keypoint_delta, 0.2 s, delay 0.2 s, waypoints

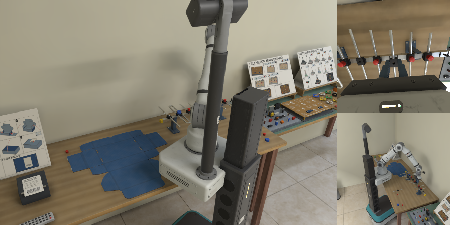R 291 858 1673, 0 100 0, 87 0 49, 21. Base. Camera 1003, 1 49 87, 100 -2 0

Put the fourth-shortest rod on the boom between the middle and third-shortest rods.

R501505499510499505490499495 B501500500
